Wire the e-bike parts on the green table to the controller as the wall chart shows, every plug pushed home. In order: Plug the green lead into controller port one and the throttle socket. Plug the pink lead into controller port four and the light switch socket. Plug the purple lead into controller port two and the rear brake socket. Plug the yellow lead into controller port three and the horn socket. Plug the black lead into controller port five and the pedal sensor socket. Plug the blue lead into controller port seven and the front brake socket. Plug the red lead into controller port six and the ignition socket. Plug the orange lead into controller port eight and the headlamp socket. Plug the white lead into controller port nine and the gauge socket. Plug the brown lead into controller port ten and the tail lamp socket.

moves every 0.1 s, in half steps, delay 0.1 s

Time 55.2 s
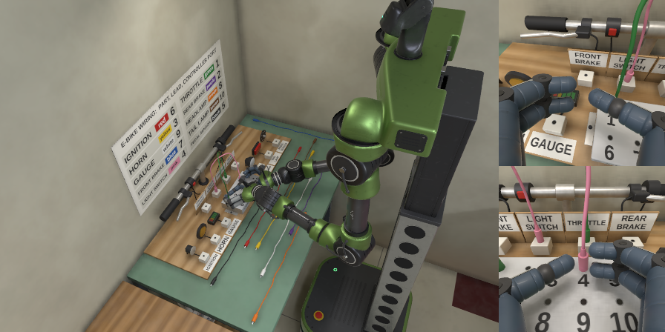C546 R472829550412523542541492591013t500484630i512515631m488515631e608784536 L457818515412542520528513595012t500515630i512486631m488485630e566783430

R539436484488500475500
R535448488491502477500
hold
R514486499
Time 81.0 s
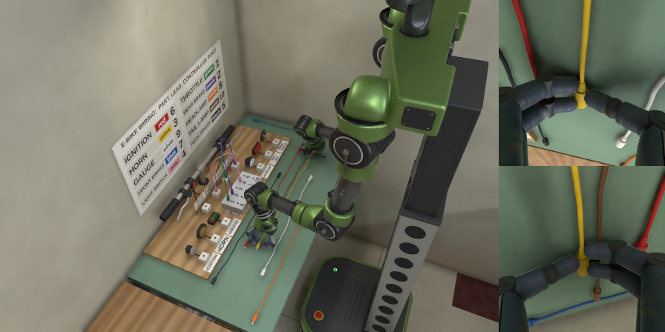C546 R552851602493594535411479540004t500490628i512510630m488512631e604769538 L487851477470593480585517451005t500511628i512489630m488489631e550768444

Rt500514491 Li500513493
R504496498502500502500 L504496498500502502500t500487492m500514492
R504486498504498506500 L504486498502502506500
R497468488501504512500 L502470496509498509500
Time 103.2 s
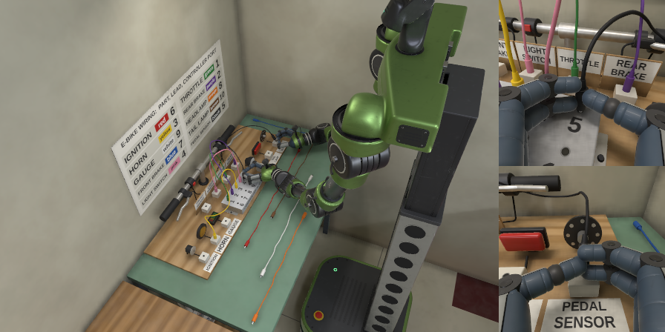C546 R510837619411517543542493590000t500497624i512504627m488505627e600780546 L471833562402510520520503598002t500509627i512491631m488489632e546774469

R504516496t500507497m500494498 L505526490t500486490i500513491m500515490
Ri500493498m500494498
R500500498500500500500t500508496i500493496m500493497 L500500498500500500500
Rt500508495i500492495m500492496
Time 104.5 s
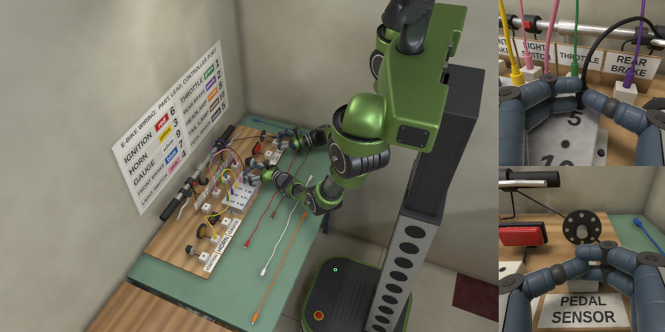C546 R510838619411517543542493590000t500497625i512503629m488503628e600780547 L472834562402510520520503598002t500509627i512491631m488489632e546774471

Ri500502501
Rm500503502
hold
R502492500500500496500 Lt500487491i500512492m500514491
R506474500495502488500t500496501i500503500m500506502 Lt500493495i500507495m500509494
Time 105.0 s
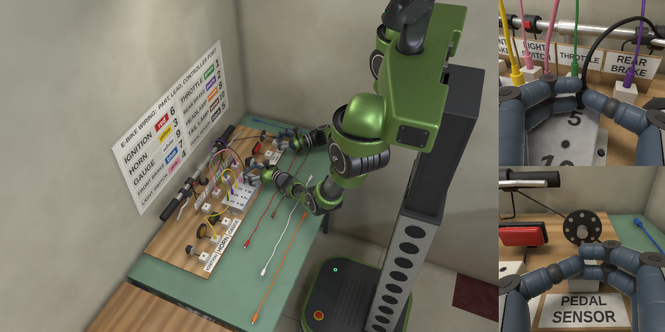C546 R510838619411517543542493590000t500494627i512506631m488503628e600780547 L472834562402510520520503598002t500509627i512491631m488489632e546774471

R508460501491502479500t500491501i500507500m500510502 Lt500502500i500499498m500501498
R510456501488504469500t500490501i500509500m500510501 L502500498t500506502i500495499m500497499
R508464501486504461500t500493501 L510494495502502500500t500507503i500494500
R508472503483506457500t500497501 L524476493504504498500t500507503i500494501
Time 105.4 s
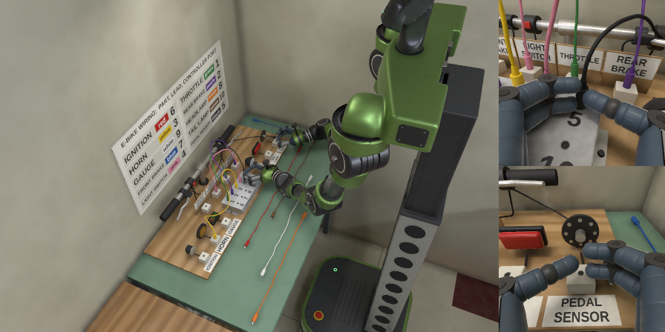C546 R511834620414528543542493590007t500487628i512511630m488512631e602781542 L472834562402510520520503598004t500511627i512490630m488489630e546774470

R508478507483506455500i500501500m500501500 L533462490506510494500t500503501
R508482507483506455500 L533458490507520488500t500501500i500499500
R508484505483506457500t500501500 L525460490507526484500t500499500
R506488508485506459500m500499500 L519464491505528482500i500501500
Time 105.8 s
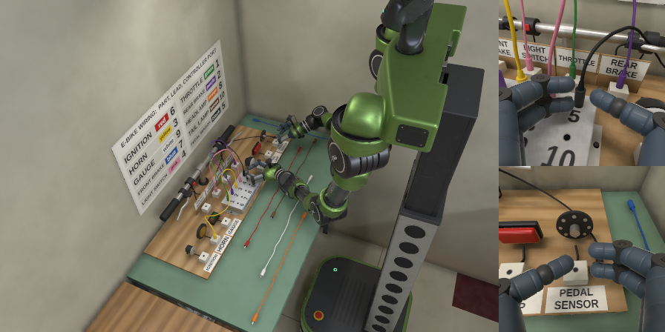C546 R512831621425552541543491590014t500484629i512515630m488515631e603781540 L476830561404512525525500597014t500516630i512485631m488486631e550777461

R506490508486504463500 L518468493501528480500t500499500
R505492510486504463500 L517466491493522478500
R507494510483504459500 L519462489482514475500
R505496510483506457500 L523462491476506475500
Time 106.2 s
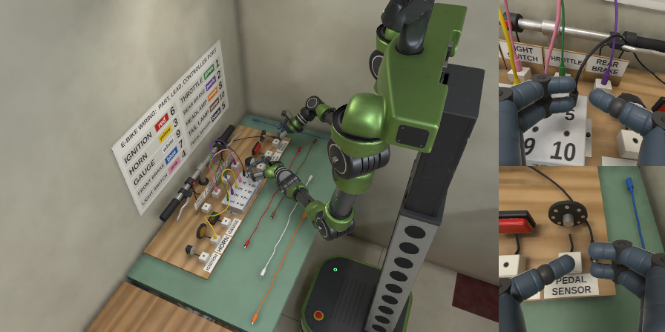C546 R514830622440571537543489590013t500484629i512515630m488514631e600780544 L479825561411523540540495592013t500516630i512486631m488486631e553780449

R505498510483506455500 L524468493477496479500
R505500510483506455500 L520476495479490485500
R505500512483506455500 L514482495483486489500
R505504512483506455500 L510486497488488493500
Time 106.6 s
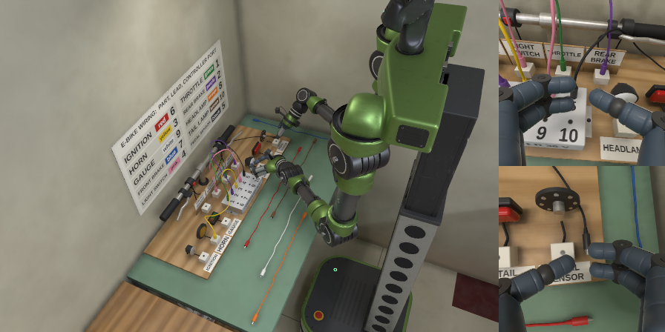C546 R515830624458585532543487589013t500484629i512515630m488514631e594779552 L483820560415537538541501591013t500516630i512486631m488486631e555781445

R503506510481504455500
R502508508481504455500
R500508508481506455500
R500510506483506455500 L502498496
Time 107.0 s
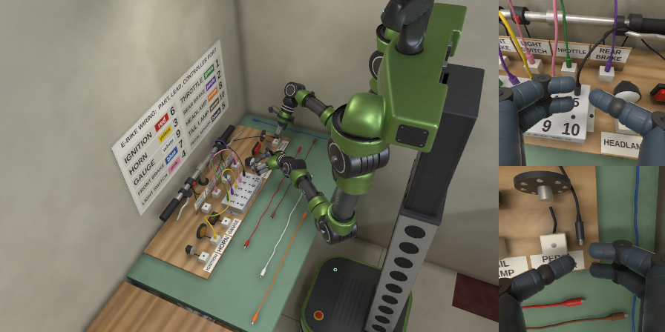C546 R516832626485596522542485590013t500484629i512515630m488514631e585775561 L484819559415543530536506593013t500515630i512486631m488486631e555780446

R498512506483506455500
R496516506483504455500
R496522506483504457500
R496518504488504467500
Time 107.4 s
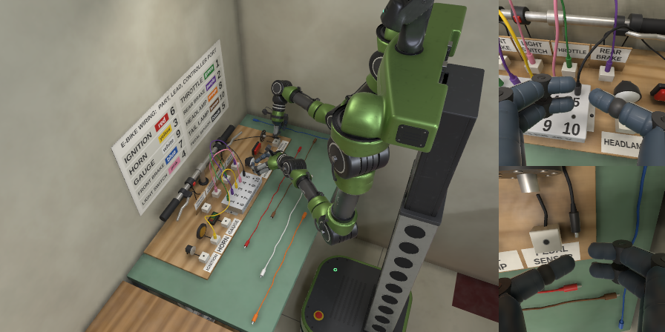C546 R516835627511599512541484590013t500484629i512515630m488514631e574769571 L484818559415543530536506593013t500515630i512486631m488486631e555780446

R500510500
hold
hold
hold
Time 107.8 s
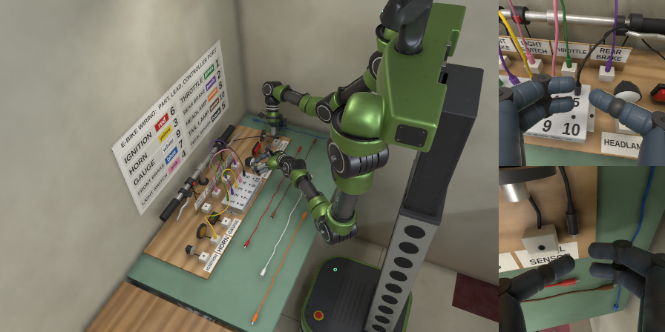C546 R516837628526596507540483590013t500484629i512515630m488514631e567762578 L484819559415543530536506593013t500515630i512486631m488486631e555780446

hold
R482504505500500502500
R467512512502498506500
R459526515502498508500
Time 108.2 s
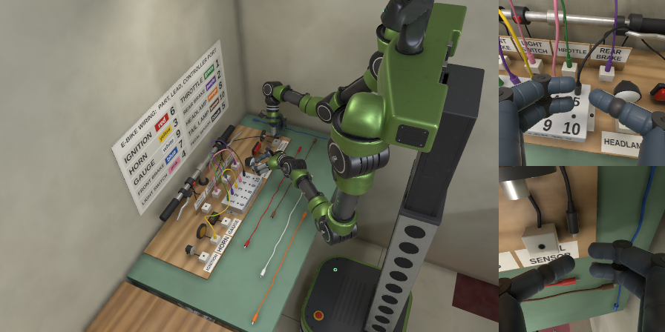C546 R516837628526596507540483590013t500484629i512515630m488514631e566762578 L484818559415543530536506593013t500515630i512486631m488486631e555780446

R465538512502498508500
R478540507499500508500
R490536503495502508500 L502498498
R498530500
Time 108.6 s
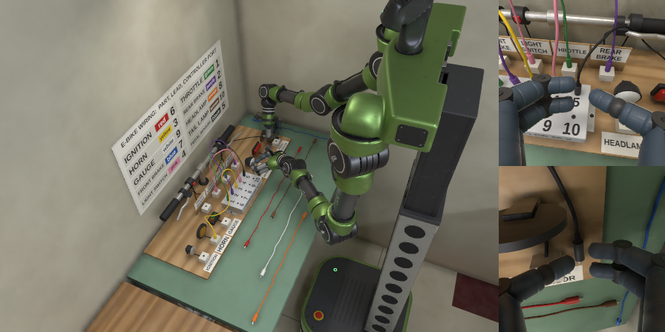C546 R510843630522597507540484590013t500484629i512515630m488514631e560755583 L484819559415543530536506593013t500515630i512486631m488486631e555780446

R502526498
R502516498
hold
Rt500499501
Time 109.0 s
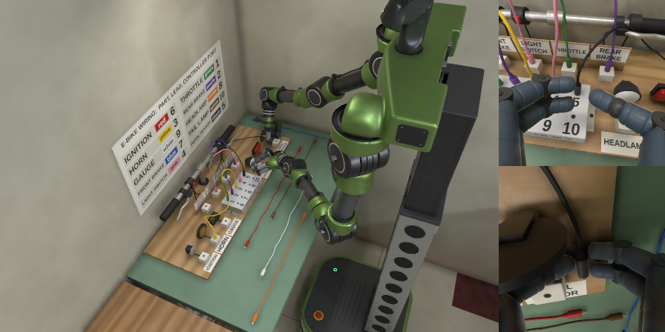C546 R509848631520598505541487590012t500485628i512515630m488514631e557750588 L484818559415543530536506593013t500515630i512486631m488486631e555780446

Rt500499502
hold
hold
R506500496t500498503
R508498496
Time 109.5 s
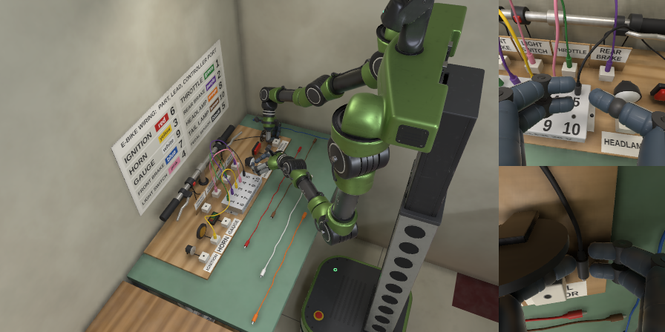C546 R509848631519598505541487590011t500486628i512515630m488514631e557749589 L484818559415543530536506593013t500515630i512486631m488486631e555780446

R508500494
R508504494t500497502
hold
hold
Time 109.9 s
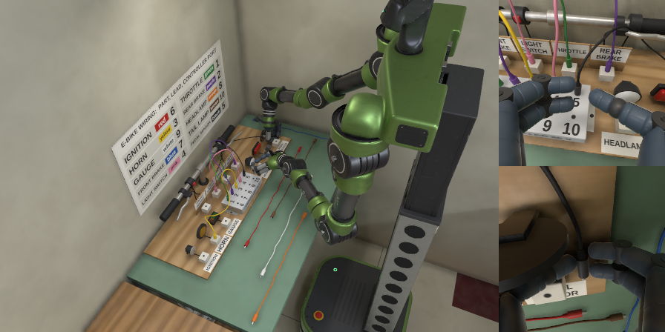C546 R509848631519598505541487590011t500486629i512515630m488514631e558751587 L484818559415543530536506593013t500515630i512486631m488486631e555780446

hold
Rt500502502i500496500m500495500
Rt500504501i500495500
Ri500495500m500495500
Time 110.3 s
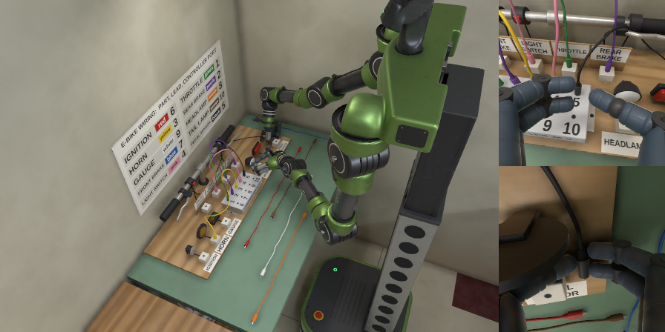C546 R509848630519598505541487590008t500487629i512513631m488513631e558750587 L484818559415543530536506593013t500515630i512486631m488486631e555780446

Rt500499500i500495500m500500499
Rt500506497i500495498m500494497
Rt500512492i500491494m500489494
Rt500517489i500488492m500485492
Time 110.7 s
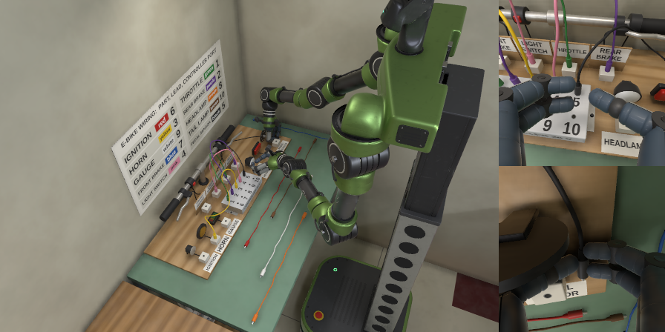C546 R509848631519598505541487590005t500489628i512510631m488511631e558751587 L484818559415543530536506593013t500515630i512486631m488486631e555780446

hold
R504500496
R502490498504498498500t500514491
R498476498508498496500
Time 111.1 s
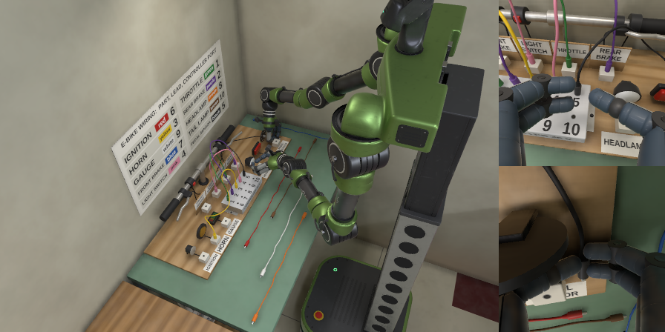C546 R509848631519598505541487590002t500491627i512510630m488511631e558750587 L484818559415543530536506593013t500515630i512486631m488486631e555780446

R500452500
R502428502t500511493i500490494m500488493
R508418499506500508500t500508495i500492495m500490494
R510420497509498517500t500506498i500494497m500492496
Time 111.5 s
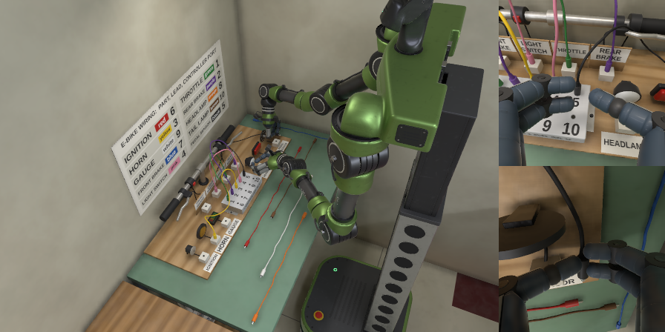C546 R509840631521597509540483590002t500491627i512510630m488511631e561756583 L484818559415543530536506593013t500515630i512486631m488486631e555780446

R512430495512496531500t500504499i500496498m500494497
R512442493514494539500t500501500i500498499m500496498
R511452491517494543500
R509458489519494545500
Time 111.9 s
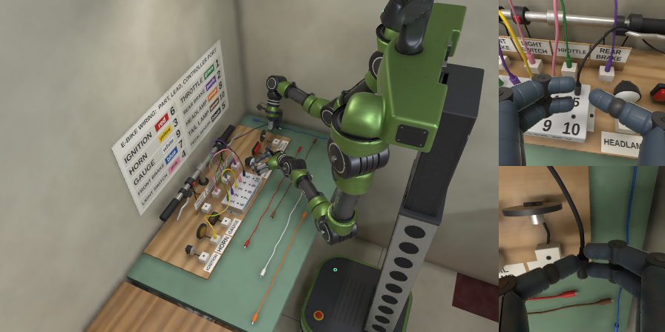C546 R510830631507599515541484590004t500490628i512511631m488511632e571766575 L484818559415543530536506593013t500515630i512486631m488486631e555780446

R507462490519494547500t500503499
R507468490519494547500
R507472488519494547500
R507478486519496547500
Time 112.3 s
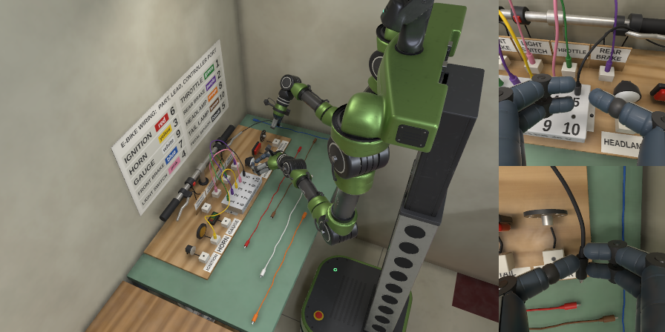C546 R511824630477594526542485590004t500489629i512510630m488511631e583774565 L484818559415543530536506593013t500515630i512486631m488486631e555780446

R507482486519496547500t500504498i500497498
R507486486519496547500m500495497
R505490484521494547500i500496498
R505494484521494547500t500505497m500494497
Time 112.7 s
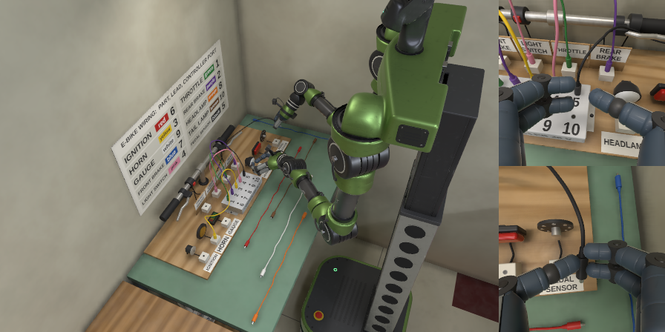C546 R511821628456583533543487589004t500490629i512510630m488511631e592778555 L484818559415543530536506593013t500515630i512486631m488486631e555780446

R503500482521494547500
R505504484519494547500t500506497i500495498
R503508482519494547500i500495497m500493496
R503512484519496549500
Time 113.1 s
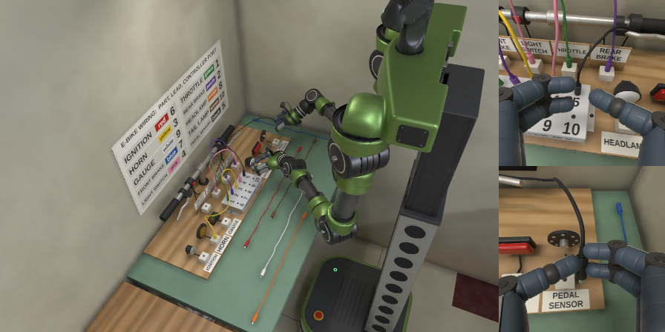C546 R511820626432562540543488590003t500490628i512510631m488511631e600780546 L484818559415543530536506593013t500515630i512486631m488486631e555780446

R501516482519496549500t500507496i500494496m500492495
R501520482519494547500
R501524482519494547500
R501526484519494545500t500508496i500492496m500491495
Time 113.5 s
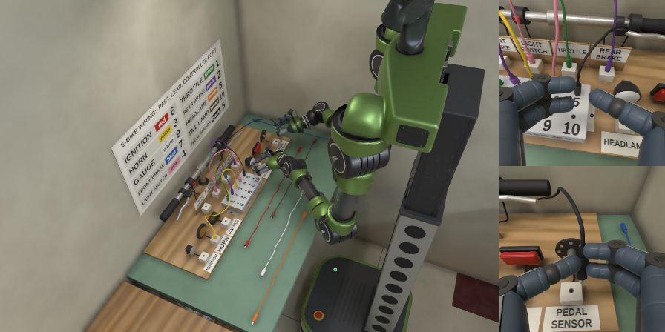C546 R510823623417537543543491590002t500491628i512510630m488511631e603781541 L484818559415543530536506593013t500515630i512486631m488486631e555780446

R501530484517496541500
R497532484514498533500t500509495i500492495m500490494
R497534484509498521500
R497534484t500509494i500491494m500489493
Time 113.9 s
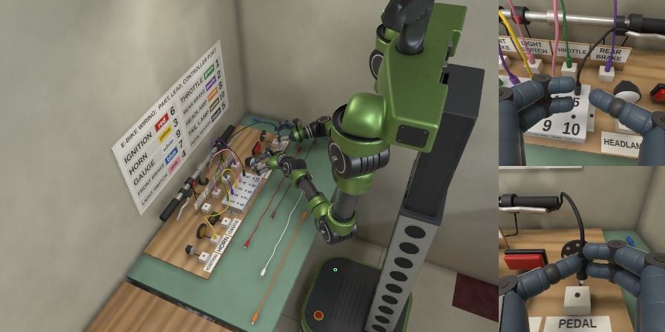C546 R510827621411515543543492590002t500491628i512510631m488511631e602781543 L484818559415543530536506593013t500515630i512486631m488486631e555780446

R497522488
hold
R500502496
hold
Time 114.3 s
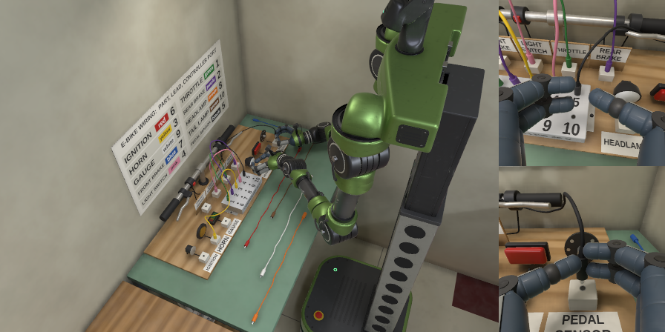C546 R509831620410510543542492590002t500491628i512510631m488511631e601780545 L484818559415543530536506593013t500515630i512486631m488486631e555780446

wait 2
R500502498
R500506500502500502500
R498510500504500504500
R498512500504500504500
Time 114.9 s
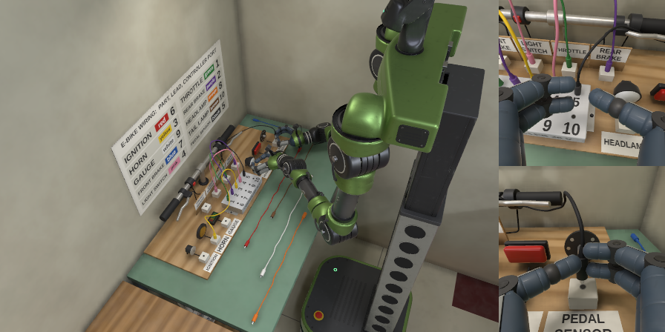C546 R509832620410510543542492590002t500491628i512510631m488511631e601780545 L484818559415543530536506593013t500515630i512486631m488486631e555780446

R498514500504500504500
R500514500
R500512498
hold
